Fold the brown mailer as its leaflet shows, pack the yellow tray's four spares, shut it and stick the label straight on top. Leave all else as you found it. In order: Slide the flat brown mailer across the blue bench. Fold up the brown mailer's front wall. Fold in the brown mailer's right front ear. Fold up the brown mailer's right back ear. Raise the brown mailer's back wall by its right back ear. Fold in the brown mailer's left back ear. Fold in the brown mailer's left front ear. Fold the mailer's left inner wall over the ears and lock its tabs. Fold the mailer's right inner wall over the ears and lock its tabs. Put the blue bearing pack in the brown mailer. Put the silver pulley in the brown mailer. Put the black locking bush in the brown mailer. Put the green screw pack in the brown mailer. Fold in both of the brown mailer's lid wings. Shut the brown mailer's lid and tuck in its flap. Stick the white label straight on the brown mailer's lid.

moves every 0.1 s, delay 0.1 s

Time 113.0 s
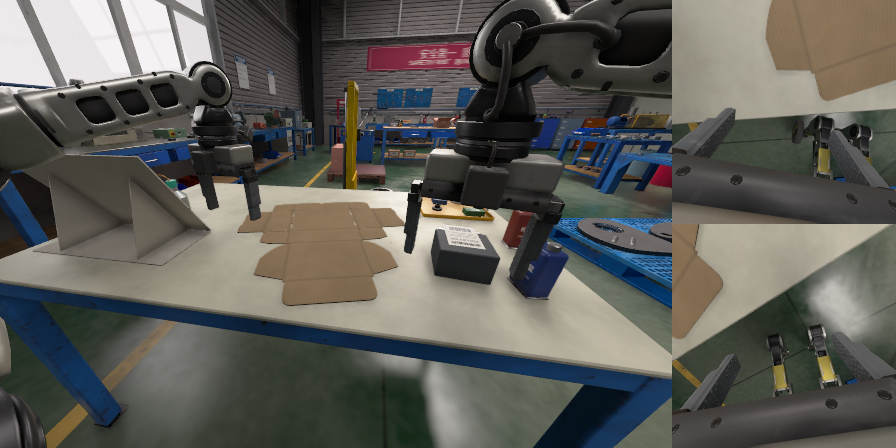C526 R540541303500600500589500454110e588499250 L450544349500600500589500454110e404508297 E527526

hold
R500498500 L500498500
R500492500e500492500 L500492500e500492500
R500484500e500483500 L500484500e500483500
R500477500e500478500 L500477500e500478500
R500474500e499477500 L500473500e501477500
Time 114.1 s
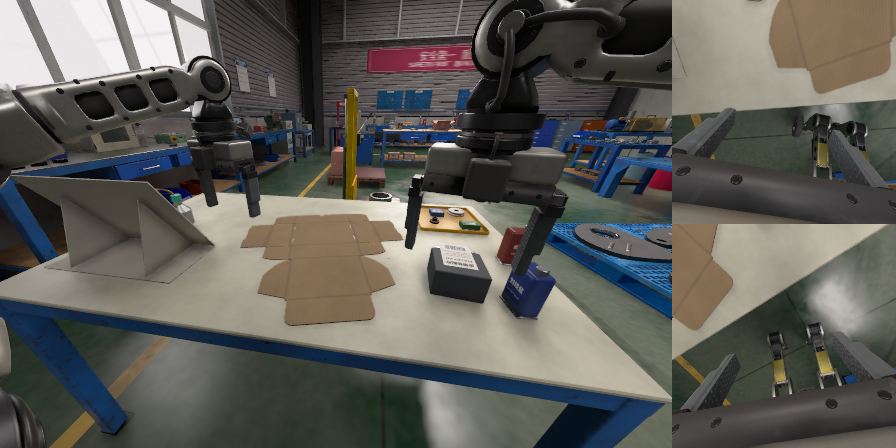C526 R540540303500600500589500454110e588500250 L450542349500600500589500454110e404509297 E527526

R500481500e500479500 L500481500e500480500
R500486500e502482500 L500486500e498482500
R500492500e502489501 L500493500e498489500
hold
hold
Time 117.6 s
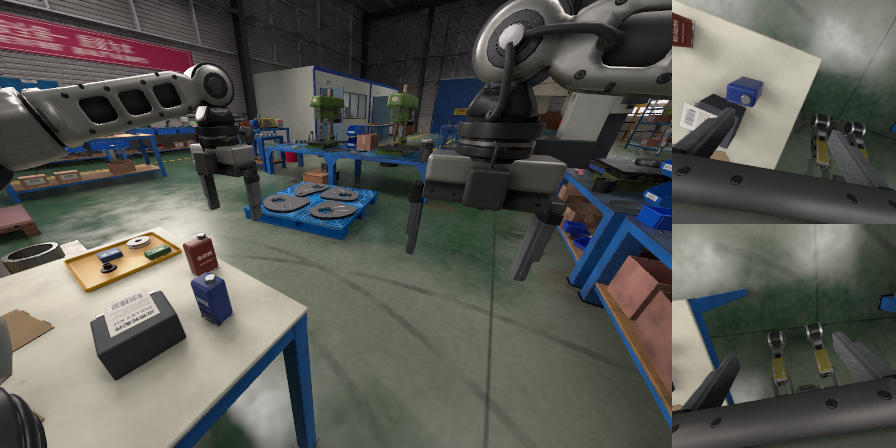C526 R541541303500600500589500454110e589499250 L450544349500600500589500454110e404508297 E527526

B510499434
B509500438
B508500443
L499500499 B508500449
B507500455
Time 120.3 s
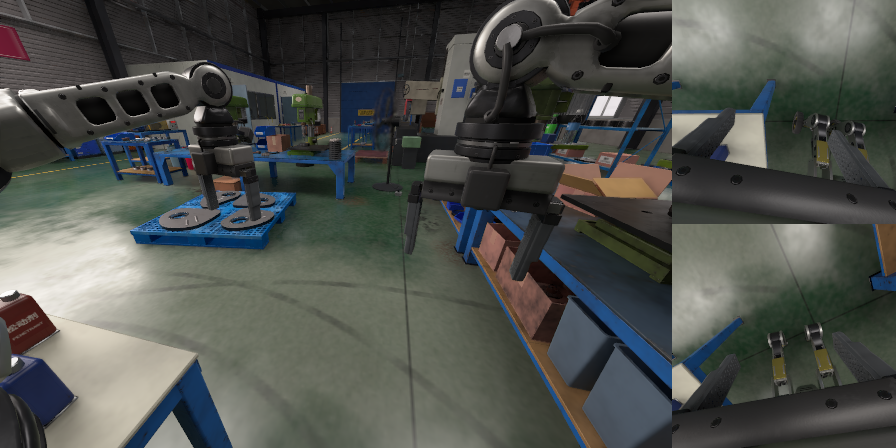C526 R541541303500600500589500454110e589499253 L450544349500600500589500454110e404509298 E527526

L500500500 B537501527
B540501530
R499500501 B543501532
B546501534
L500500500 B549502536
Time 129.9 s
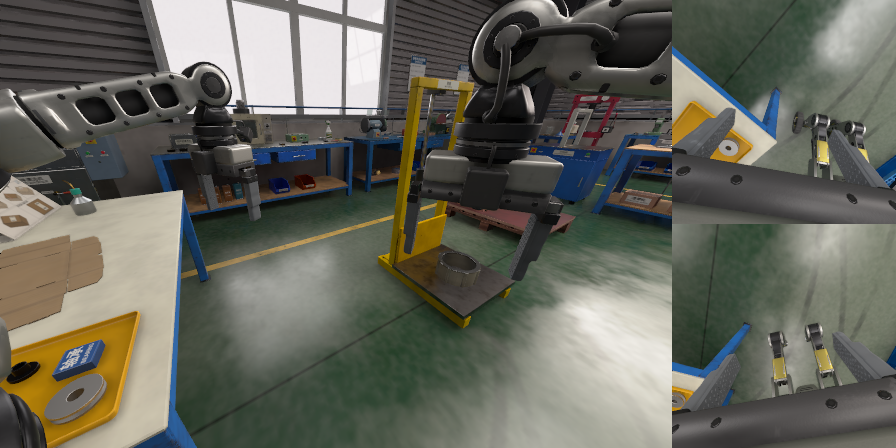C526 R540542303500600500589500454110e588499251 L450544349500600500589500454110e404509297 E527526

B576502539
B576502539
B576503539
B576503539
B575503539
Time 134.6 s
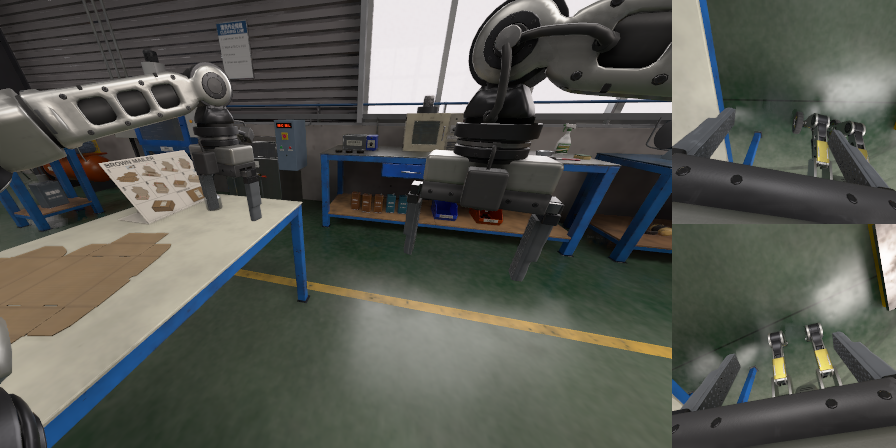C526 R540542303500600500589500454110e588499251 L450544349500600500589500454110e404509297 E527526

R499500501 B527501547
B530501553
B533502558
L499501500 B535502562
B538503567
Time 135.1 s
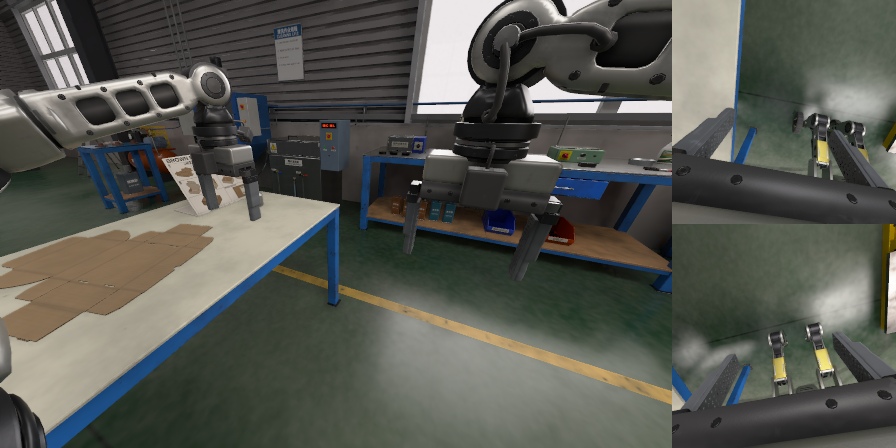C526 R540541303500600500589500454110e588499247 L450544349500600500589500454110e405509297 E527526

B540503571
B542503574
B544503577
R499500500 B546503580
B547503582
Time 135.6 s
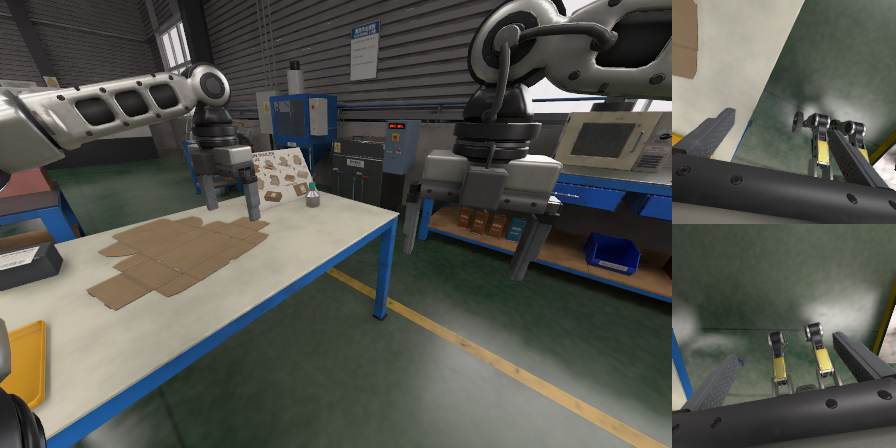C526 R540542303500600500589500454110e588499251 L450544349500600500589500454110e403509297 E527526

B547504584
B548504585
L499500500 B548504585
B548504584
B548504584
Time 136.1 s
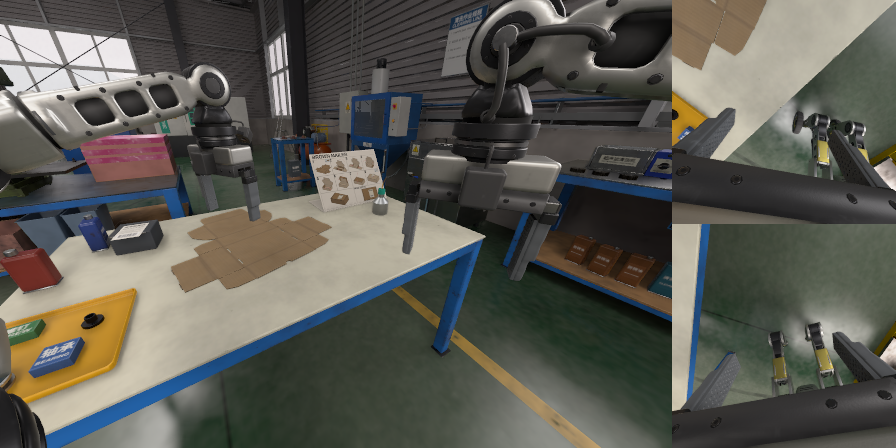C526 R540542303500600500589500454110e588499246 L449544349500600500589500454110e405509297 E527526

B547503583
B546503581
B545503579
B544503576
B542503573
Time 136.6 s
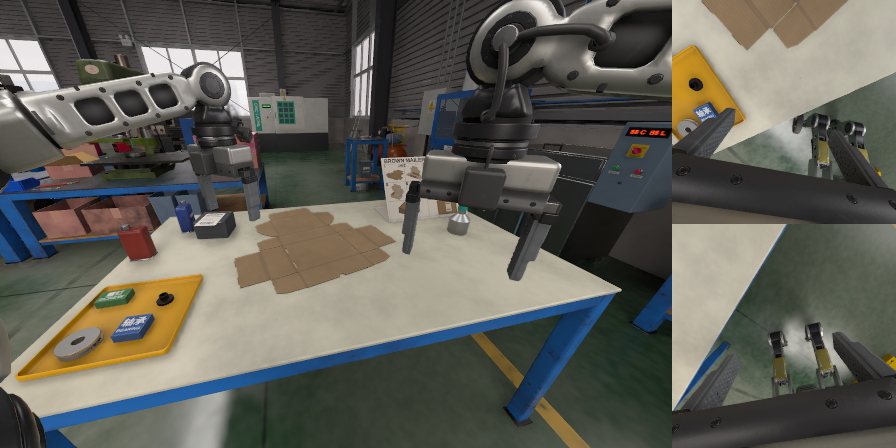C526 R540542303500600500589500454110e588499251 L449544349500600500589500454110e403509297 E527526

B539503569
B536503565
B534502561
B532501556
R501500500 L501500500 B529501550
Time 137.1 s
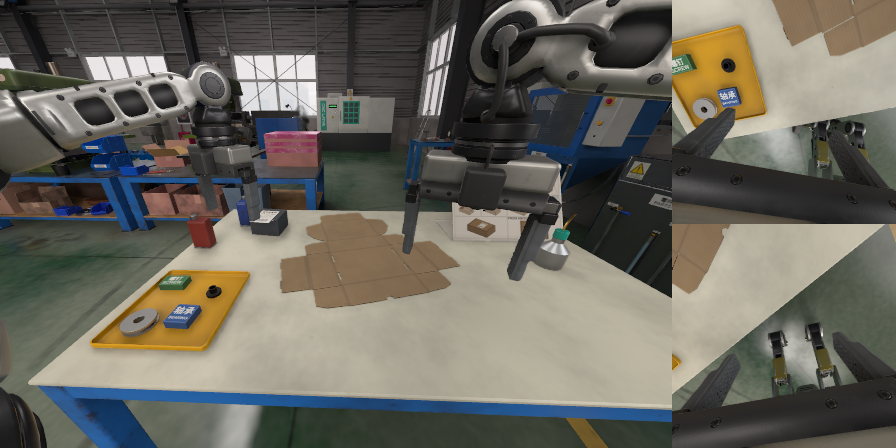C526 R540542303500600500589500454110e588499251 L450544349500600500589500454110e404509297 E527526

B525501544
B522501539
R500500499 B519501533
B515500526
L501500500 B511500519
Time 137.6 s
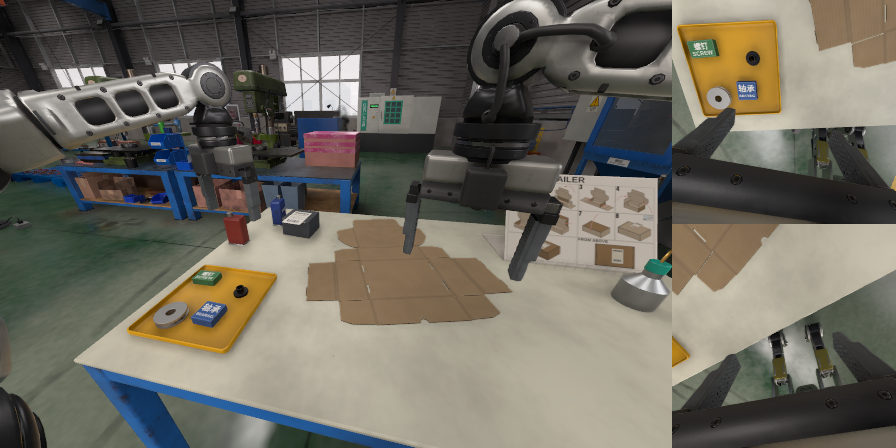C526 R540542303500600500589500454110e588499249 L450544349500600500589500454110e404509297 E527526

B507500513
L501499500 B503500506
hold
R501500499
L500500500
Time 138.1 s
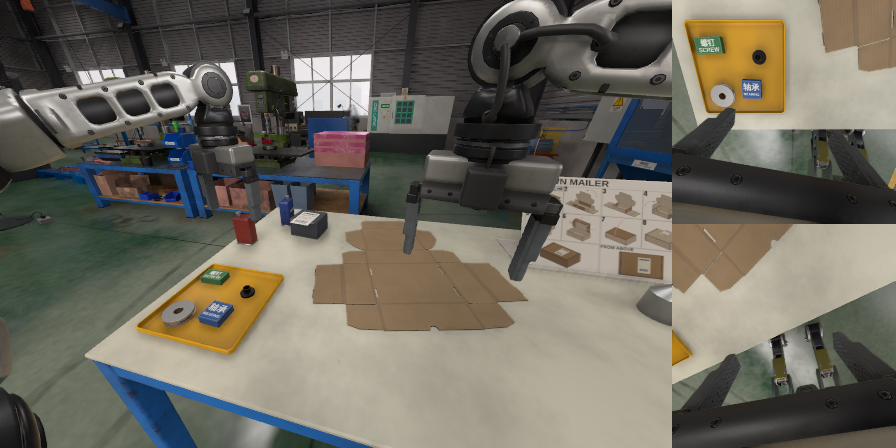C526 R540542303500600500589500454110e588499251 L450544349500600500589500454110e404509297 E527526

hold
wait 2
E488508
E461525
E430545
E409558
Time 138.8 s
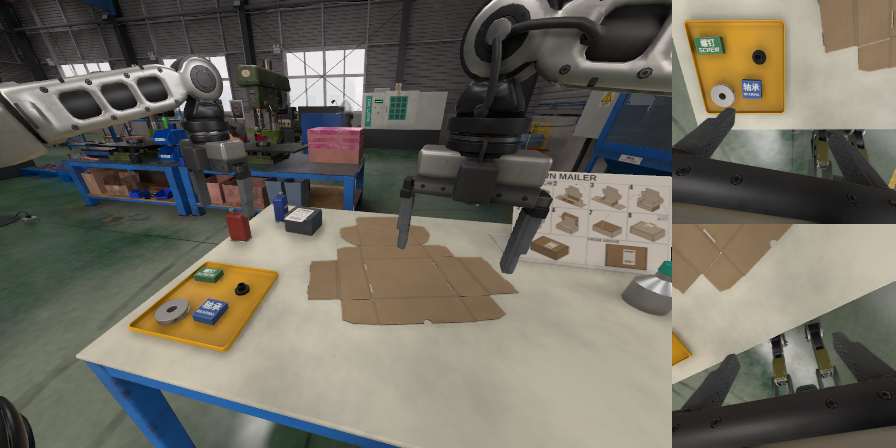C528 R536541305500600500591500459110e587498255 L444543346500600500591500459110e400508292 E524528

E410558
E432543
hold
hold
hold
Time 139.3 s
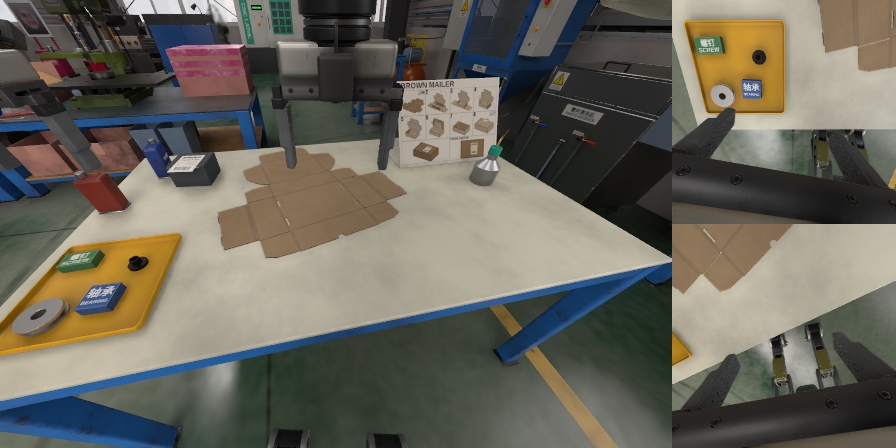C543 R501534314500600500600500498110e567491288 L399536316500600500600500498110e381501249 E501542

hold
hold
hold
R498500500499502502460 L500501501500500500460
R489501497493511510460 L501504508502500500460
R479501495486521519460 L502508515503499501460e501505508
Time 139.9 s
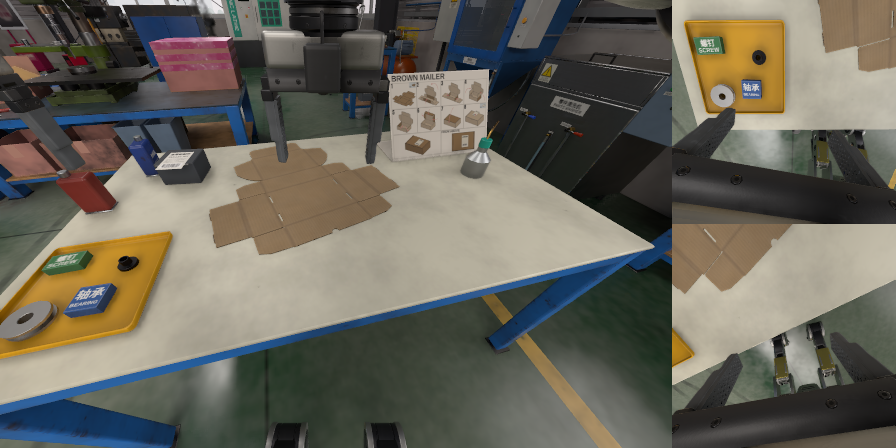C543 R498533314497600498600503497089e566491290 L398536315500600500600500500095e380500247 E500543

R476498496483526522460 L503510516503499501460
R477493497482526521460 L504510515503499501460
R478489498481526520465 L504508514504499501460
R479486502480526519500 L504508515504499501500
R479483506478525518500e512512502 L504509515503499501500
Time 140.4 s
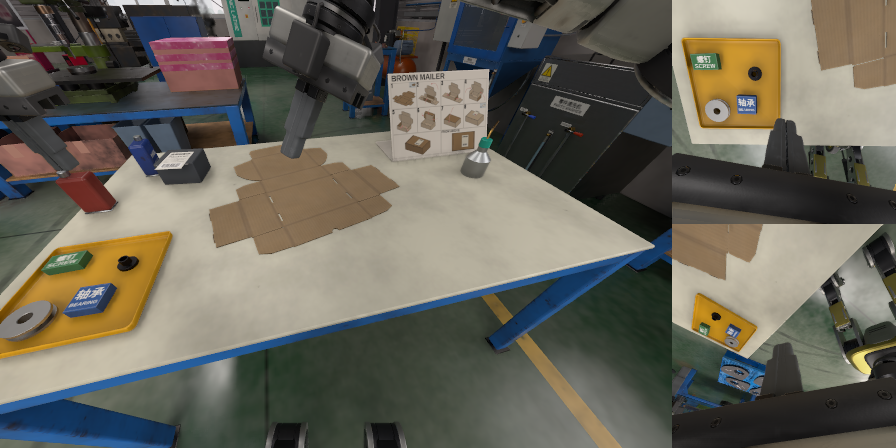C543 R486530313454586479579529446000e572499293 L400541323498600507600502502000e381501251 E500543

R480481509477525517500 L505509515503499501500e501506509
R482479513476526516500 L505509514504499501500e501506509
R483478516475525516500 L504509515504499501500
R487478518476523515500 L504508514503499501500
R490479521476522514500 L504508513503499501500
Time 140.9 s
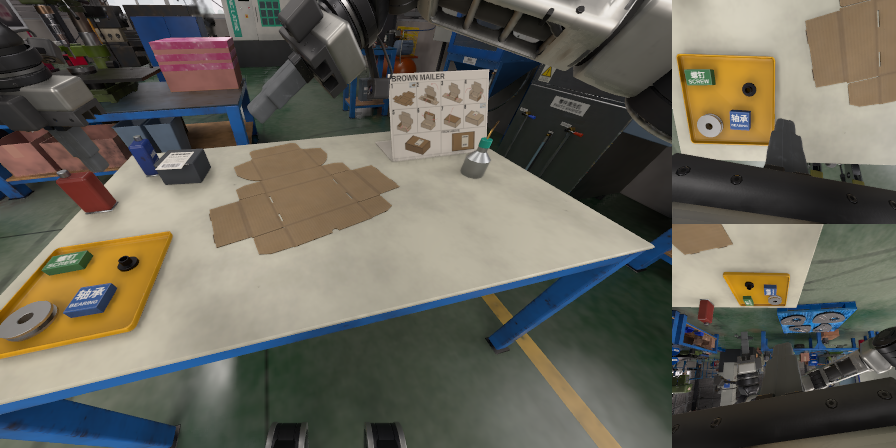C543 R475518320418553478532510406000e578507294 L402546332496599513600504504000e383503257 E500543

R491479525475523514500 L505508514503500500500
R493479530473523515500 L505509515503500500500
R496480532472521514500 L505509515503499501500
R499483533473520514500 L505508514503499501500
R501485536472521514500 L505508514503500501500
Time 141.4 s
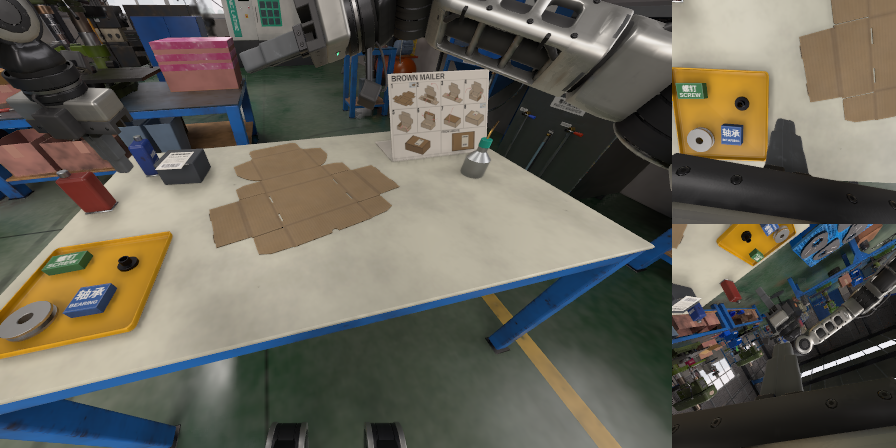C543 R472508335403525494498469405000e580512295 L405551339495598518600505505000e385503260 E500543

R504487540470521515500 L506509515504500501500
R507491541470520515500 L506509515504500500500
R509495540472518514500 L505509515503500500500
R511498542471518515500 L506509515503500501500
R513502544469519516500 L507510516503500501500
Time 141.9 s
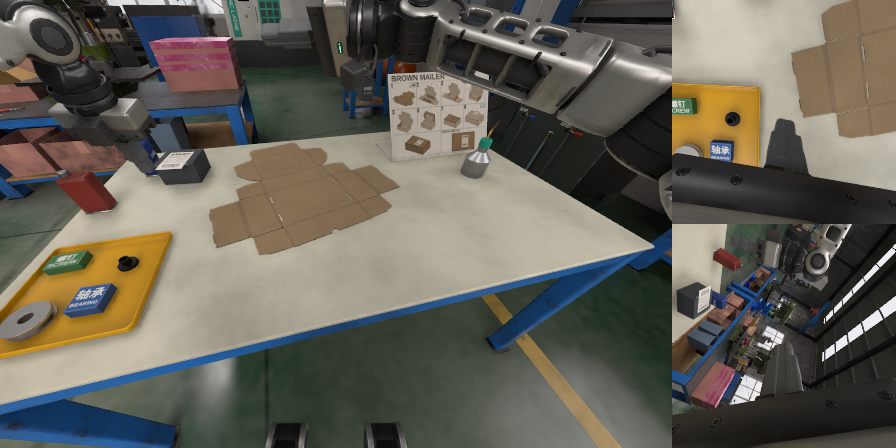C543 R476503356403502523484422439000e581515295 L408555347494597523600505505000e387504265 E500543

R515506543469519516500 L507510516503500500500e507500509
R516509539471518515500 L506510515503500500500e507499509
R517514539471518516500 L507510515503500500500
R519519540469518517500 L508510516504500500500
R519524537470518517500 L509511515504500501500
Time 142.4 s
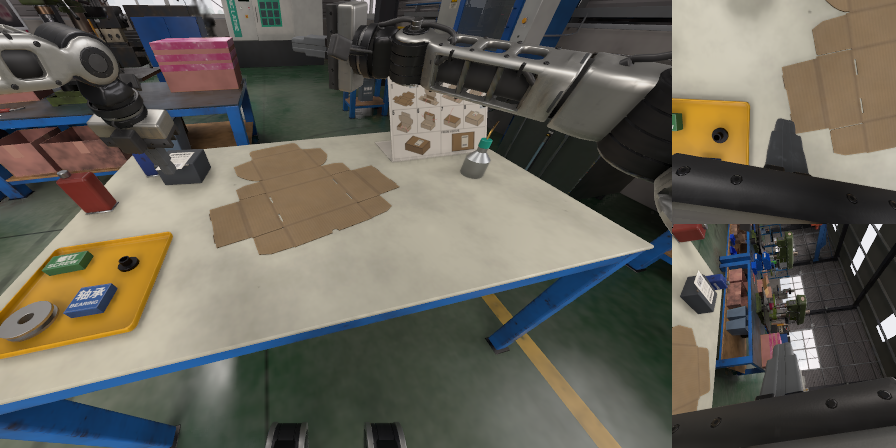C543 R486510381419498559504400502000e579515296 L412562356493595530600506506000e392505272 E500543

R519524532472517516500 L508510514503500501500
R519530530471518516500 L509511515503501500500
R519535529470519517500 L510512516503501500500
R518537524471519517500 L510512516503501500500
R517538519473518516500 L511511515503501500500
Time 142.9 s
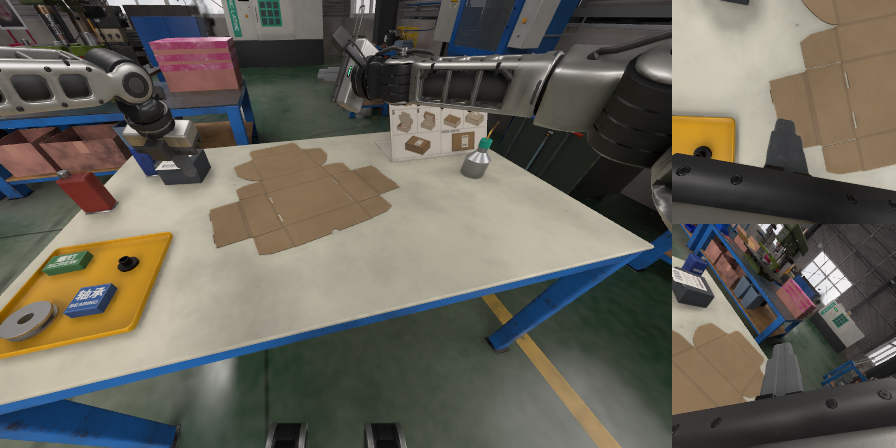C543 R496527397442514580542421545000e572510296 L417568365493593535600506505000e397508278 E500543

R516542514472519516500 L512512515504501500500
R515547511471520517500e474490500 L512513515504501500500
R513546506473520516500e477497501 L512513515503501500500e511504511
R510545501474520515500e485508504 L513513514503501499500e512504511
R507548495473521515500e493521506 L514513514503501499500
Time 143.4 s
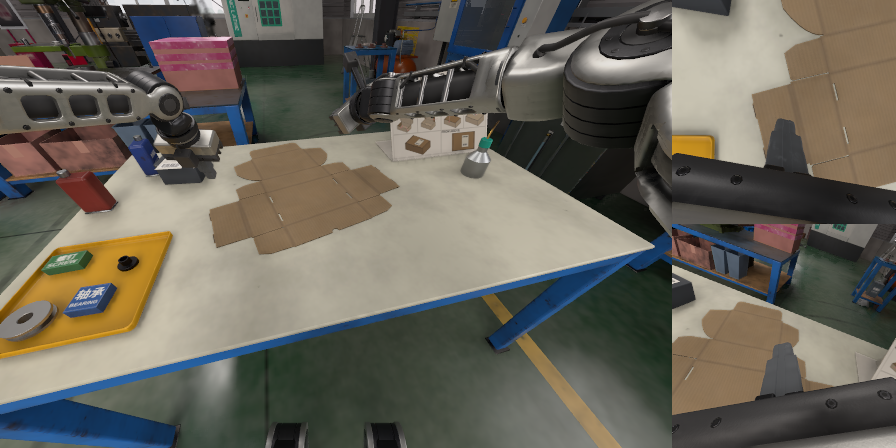C543 R504550402464542583579465551000e561508297 L424574373494591541600505503000e402510284 E500543

R504553490471521515500e492526507 L514515514503501499500
R502553485471522515500 L516516515504501499500
R499551479471523514500 L517516515504501499500
R495550473472524513500 L518516514504502499500
R492545472474522511500 L517515513503502499500
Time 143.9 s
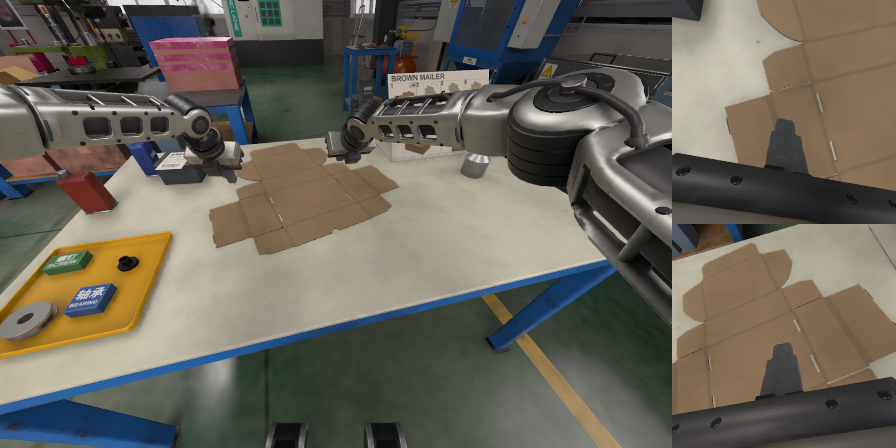C543 R504578392480574564598511519000e556521300 L433583380497589546600503501000e409516290 E500543

R494527481483513506500 L511510508502501500500
R498509493
hold
R500500500500500500500
R500503501 L500503500
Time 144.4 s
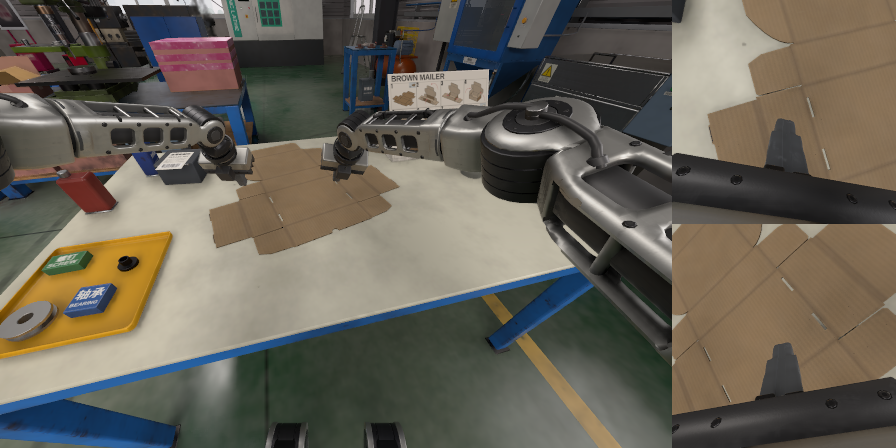C543 R502585387482582554598518505000e553524300 L436586382497588548600503501000e412518292 E500543

R501520501 L501520500
R501538501e493520499 L501539501
R501547501 L501548501
R501544501 L501544500
R501534500 L501533500
